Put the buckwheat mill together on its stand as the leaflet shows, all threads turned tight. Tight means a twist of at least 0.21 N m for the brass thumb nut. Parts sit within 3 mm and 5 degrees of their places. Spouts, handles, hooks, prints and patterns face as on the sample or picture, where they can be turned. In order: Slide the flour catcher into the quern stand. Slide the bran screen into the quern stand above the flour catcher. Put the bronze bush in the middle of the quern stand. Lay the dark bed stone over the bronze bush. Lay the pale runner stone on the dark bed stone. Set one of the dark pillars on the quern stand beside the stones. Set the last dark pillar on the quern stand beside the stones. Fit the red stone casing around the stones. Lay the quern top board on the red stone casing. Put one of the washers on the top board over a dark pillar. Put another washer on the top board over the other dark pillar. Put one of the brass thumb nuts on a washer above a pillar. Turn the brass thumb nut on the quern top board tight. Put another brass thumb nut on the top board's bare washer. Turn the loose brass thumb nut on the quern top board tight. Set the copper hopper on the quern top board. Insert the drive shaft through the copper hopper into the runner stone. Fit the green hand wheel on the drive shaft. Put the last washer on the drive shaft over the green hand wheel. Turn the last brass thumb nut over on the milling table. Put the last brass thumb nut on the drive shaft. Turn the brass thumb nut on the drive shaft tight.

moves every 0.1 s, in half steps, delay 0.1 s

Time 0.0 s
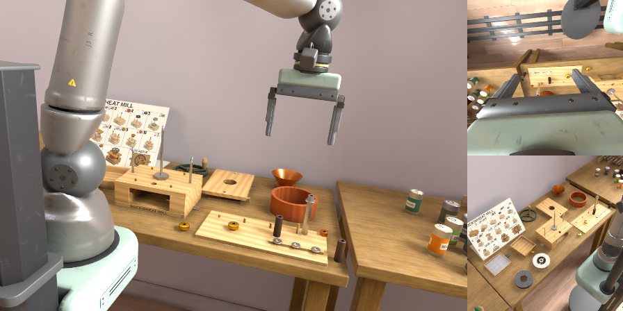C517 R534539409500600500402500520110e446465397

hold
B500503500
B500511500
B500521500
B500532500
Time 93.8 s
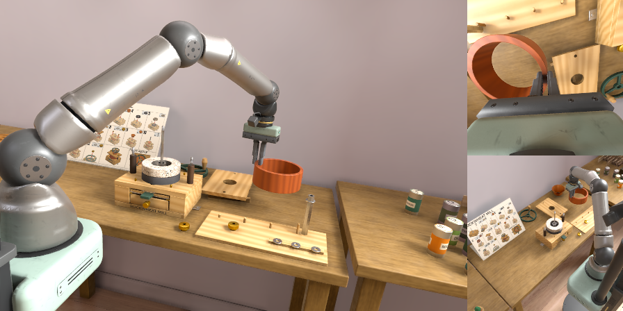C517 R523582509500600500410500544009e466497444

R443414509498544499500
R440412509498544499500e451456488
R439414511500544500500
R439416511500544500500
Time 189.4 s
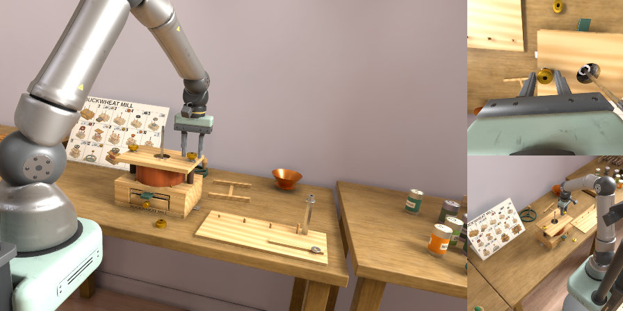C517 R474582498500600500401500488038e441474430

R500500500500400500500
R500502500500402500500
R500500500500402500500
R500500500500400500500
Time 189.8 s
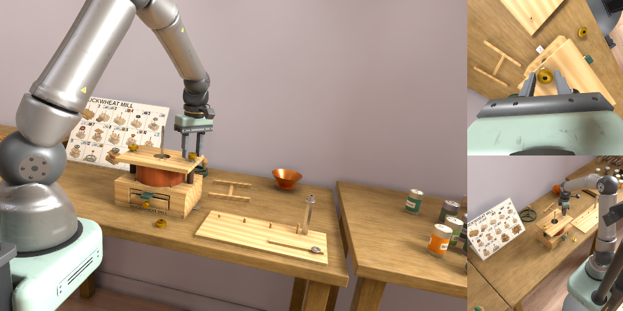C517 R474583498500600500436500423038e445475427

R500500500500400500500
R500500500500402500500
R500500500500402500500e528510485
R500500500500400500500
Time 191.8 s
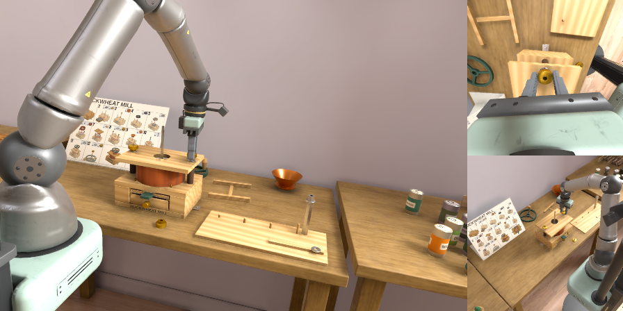C517 R474583498500600500475500403031e447476426

R499502502500608500500
R499500502500608500500
R499500502500608500500e485496509
R499500502500608500500
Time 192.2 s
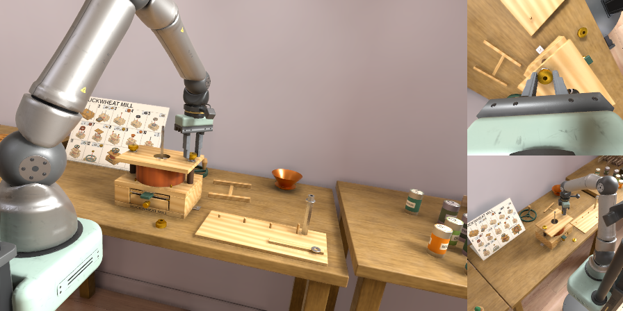C517 R474583498500600500412500453031e443475429

R499502502500608500500
R499502502500608500500
R499502502500608500500
R499502502500608500500
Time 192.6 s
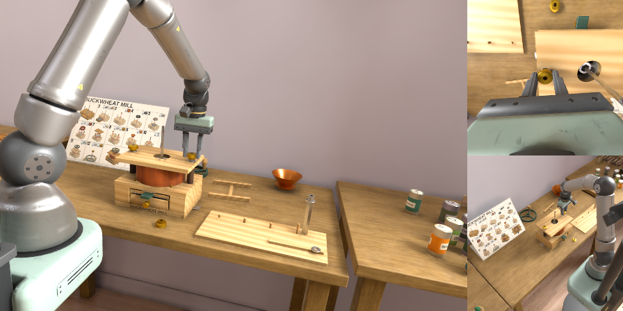C517 R474583498500600500406500534031e438474431

R499502502500608500500
R499502502500608500500
R500502500500608500500
R500502500500608500500
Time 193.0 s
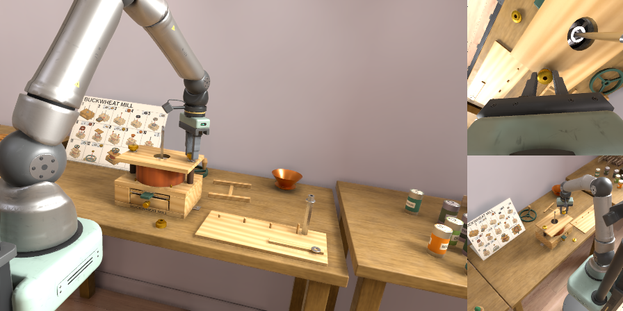C517 R474583498500600500461500592031e434474434

R500502500500608500500
R500502500500608500500e490500508
R500502500500608500500
R500502500500608500500
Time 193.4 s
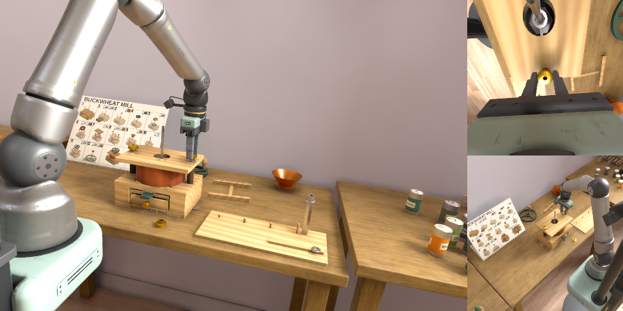C517 R474583498500600500542500591031e431474436

R500502500500608500500
R500502500500606500500
R500502500500608500500
R500502500500608500500
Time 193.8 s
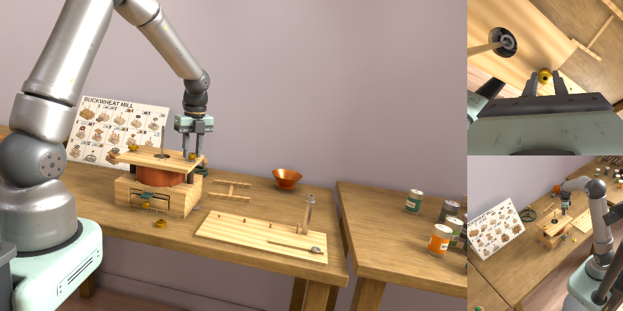C517 R474583498500600500595500531031e427474439

R500502500500608500500
R500502500500600500500
R500502500500562500500
R500500500500522500500
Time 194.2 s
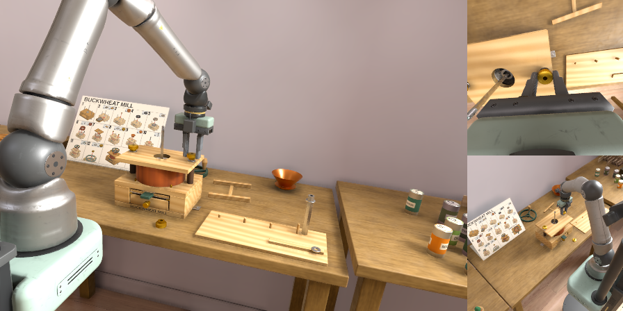C517 R474583498500600500593500465031e424474441

hold
hold
R500500500500500500510
R500500500500500500508
hold
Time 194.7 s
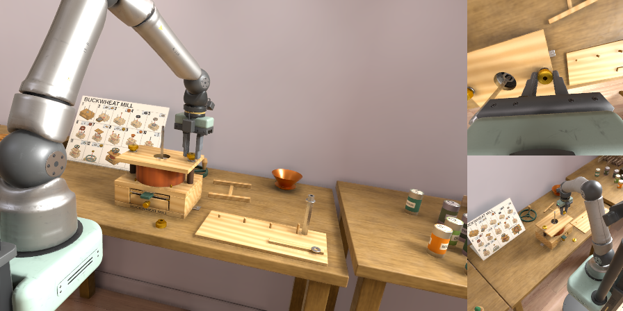C517 R474583498500600500593500463040e424474441

hold
R500500500500492500500
R500500500500454500500
R500500500500414500500e520498487
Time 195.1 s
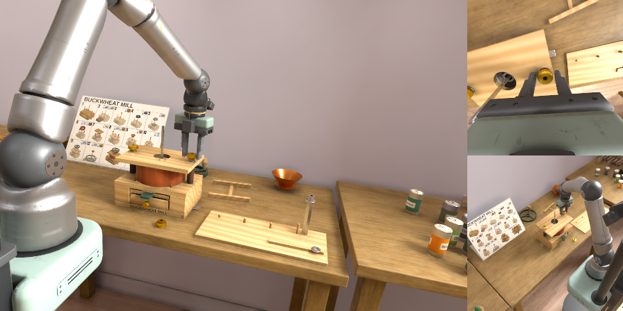C517 R474583498500600500595500470039e424474441

R500500500500398500500
R500500500500396500500
R500500500500394500500
R500500500500394500500
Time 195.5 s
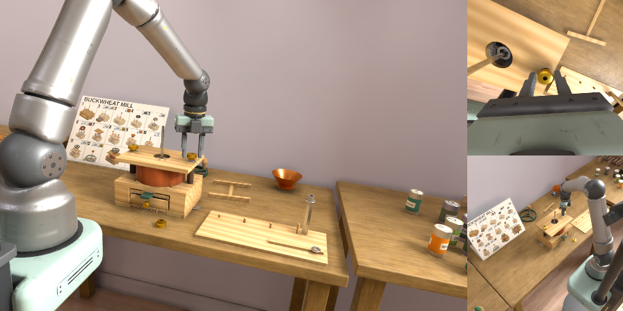C517 R474583498500600500589500545039e429474438

R500500500500394500500
R500500500499394502500
R500500500499394502500
R500500500500394500500
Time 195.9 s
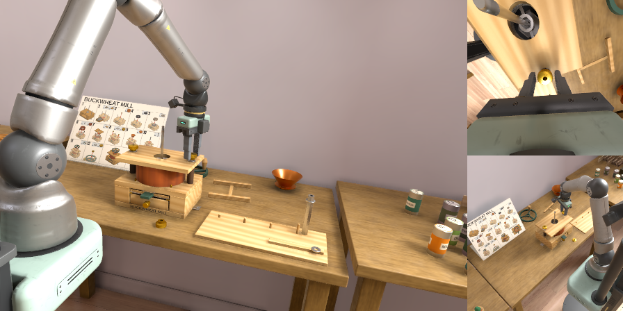C517 R474583498500600500529500596039e432474436

R500500500500394500500
R500500500500396500500
R500500500500396500500
R500500500500394500500e521502485
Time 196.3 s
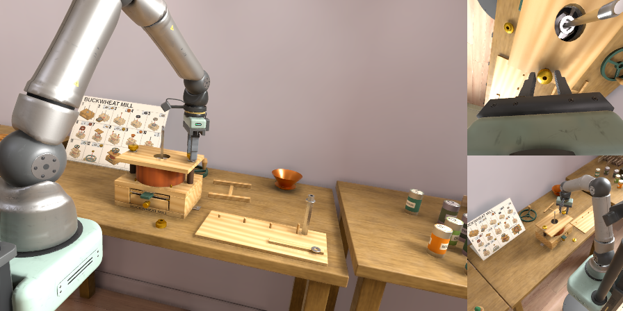C517 R474583498500600500451500587039e435474433

R500500500500394500500
R500500500500394500500
R498500499500394500500
R500500500500396500500
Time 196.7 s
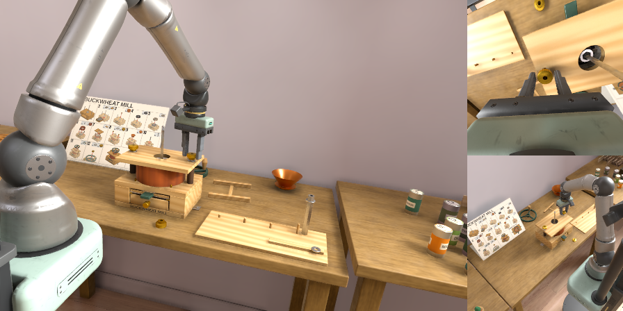C517 R474583498500600500403500523039e439474431

R500500500500396500500
R500500500500394500500
R500502500500394500500
R500502500500394500500
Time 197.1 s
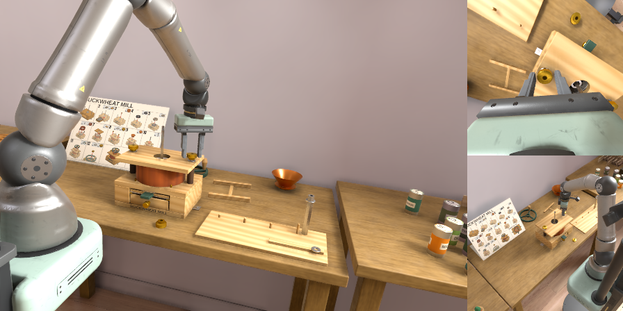C517 R474583498500600500416500446039e443475428

R500500500500394500500e528506485
R500498500500396500500
R502500501500396500500
R499500502500394500500
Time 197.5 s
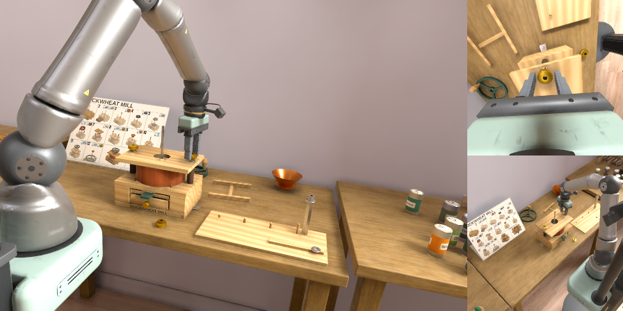C517 R474583498500600500481500402039e449476425

R500500500500394500500
R500500500500402500500
R500500500500440500500
R500500500500480500500
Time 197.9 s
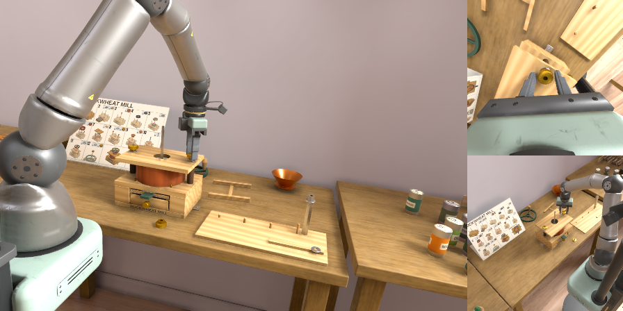C517 R474583498500600500553500415039e454478423

hold
R500500500500500500482
hold
hold
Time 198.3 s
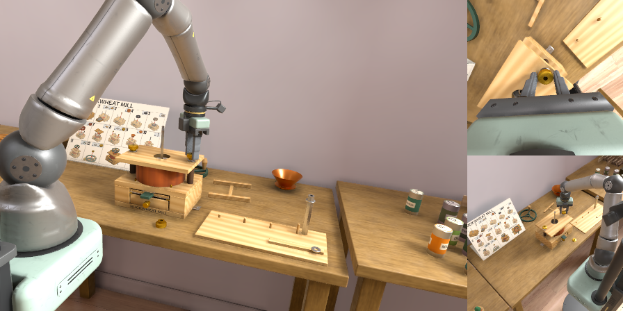C517 R474583498500600500556500417030e454478423

hold
R500500500500508500500
R500500500500548500500
R500502500500588500500
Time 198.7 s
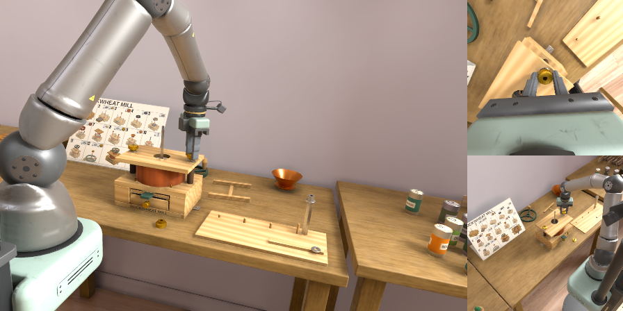C517 R474583498500600500542500409030e452478423

R499502502500604500500
R499502502500606500500
R499502502500608500500
R499502502500608500500
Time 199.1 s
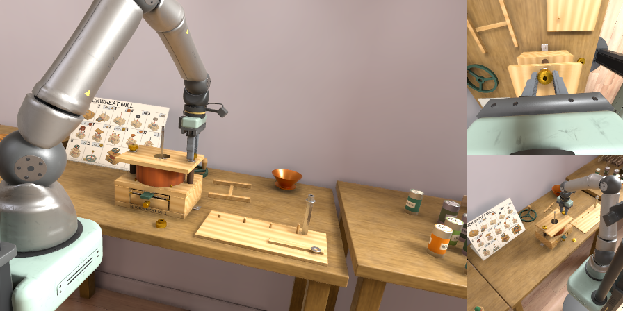C517 R474583498500600500463500407030e446476427

R499502502500608500500e482496510
R499502502500608500500
R499502502500608500500
R499502502500608500500
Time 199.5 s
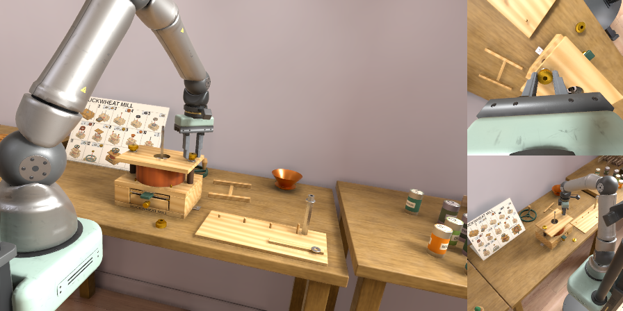C517 R474583498500600500407500465030e442475429

R499502502500608500500
R499502502500608500500
R499502502500608500500
R499502502500606500500
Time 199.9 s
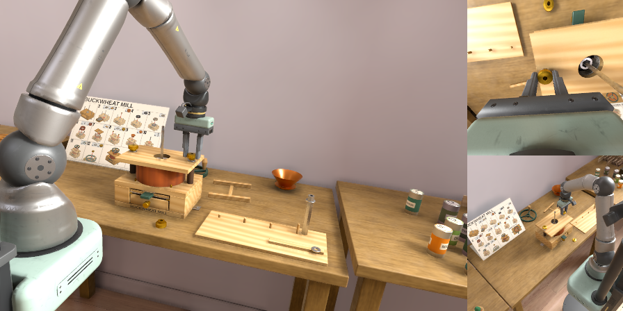C517 R474583498500600500411500545030e437474432

R499502502500606500500
R499502502500608500500
R500502500500608500500e490500508
R500502500500608500500
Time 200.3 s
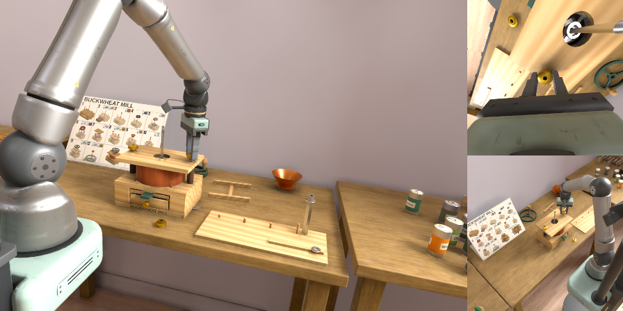C517 R474583498500600500472500596030e434474434

R500502500500608500500
R500502500500608500500
R500502500500608500500
R500502500500608500500
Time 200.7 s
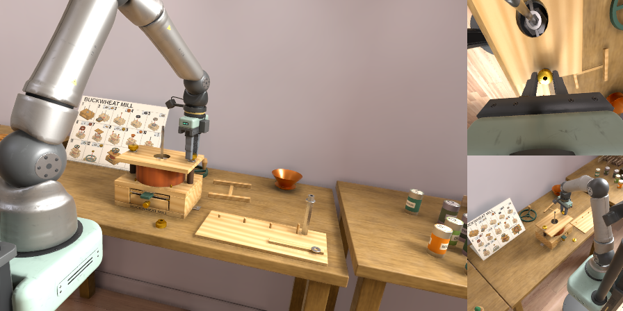C517 R474583498500600500552500585030e430474436

R500502500500608500500
R500502500500608500500
R500502500500608500500
R500502500500608500500
